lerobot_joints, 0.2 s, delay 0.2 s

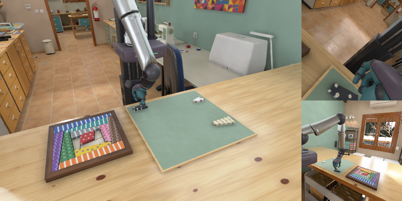R joints 29 58 23 102 147 -66 8, 369 -111 41, 0 0 -100, -99 -13 0, 20, tips 17 22 107, 17 71 108, 6 44 74, -10 40 66, -21 39 60. Torso joints 872. Base. Camera 1135 -361 536, -79 33 -51, 40 92 -3
{"j1.pos": 29.3, "j2.pos": 57.8, "j3.pos": 23.0, "j4.pos": 101.7, "j5.pos": 147.0, "j6.pos": -65.9, "j7.pos": 7.8, "grip.pos": 21, "thumb_x.pos": 16.5, "thumb_y.pos": 22.4, "thumb_z.pos": 106.6, "index_x.pos": 17.0, "index_y.pos": 71.2, "index_z.pos": 108.3, "middle_x.pos": 6.3, "middle_y.pos": 43.6, "middle_z.pos": 74.2, "ring_x.pos": -9.6, "ring_y.pos": 40.5, "ring_z.pos": 65.8, "little_x.pos": -21.0, "little_y.pos": 38.7, "little_z.pos": 59.9, "t1.pos": 871.6, "forward.pos": 0.0, "left.pos": 0.0, "turn_left.pos": 0.0}

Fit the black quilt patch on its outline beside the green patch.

{"j1.pos": 29.0, "j2.pos": 59.6, "j3.pos": 22.5, "j4.pos": 101.0, "j5.pos": 146.3, "j6.pos": -64.8, "j7.pos": 8.1, "grip.pos": 21, "thumb_x.pos": 17.0, "thumb_y.pos": 22.0, "thumb_z.pos": 106.7, "index_x.pos": 17.0, "index_y.pos": 71.1, "index_z.pos": 108.2, "middle_x.pos": 6.3, "middle_y.pos": 43.6, "middle_z.pos": 74.3, "ring_x.pos": -9.7, "ring_y.pos": 40.5, "ring_z.pos": 65.7, "little_x.pos": -20.8, "little_y.pos": 38.6, "little_z.pos": 59.9, "t1.pos": 871.5, "forward.pos": -0.1, "left.pos": -0.1, "turn_left.pos": 0.0}
